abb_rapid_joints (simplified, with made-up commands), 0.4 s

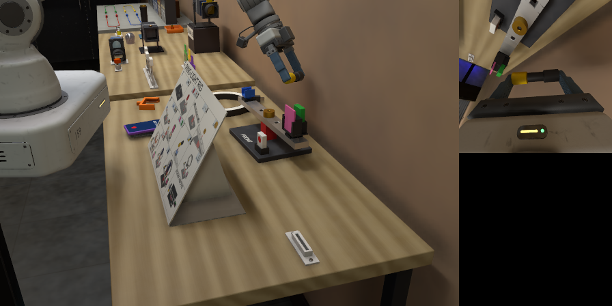R joints -44 52 87 -50 51 104, 594 337 896, 44 -40 -80, 45 87 -19, 92. Torso joints 543. Base. Camera 461 -764 1220, -3 90 -44, 100 2 -2
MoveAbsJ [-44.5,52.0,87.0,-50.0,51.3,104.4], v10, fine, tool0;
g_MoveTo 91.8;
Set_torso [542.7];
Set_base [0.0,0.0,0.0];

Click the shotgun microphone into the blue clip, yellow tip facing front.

MoveAbsJ [-52.0,58.9,75.5,-45.2,68.4,119.9], v200, fine, tool0;
g_MoveTo 81.9;
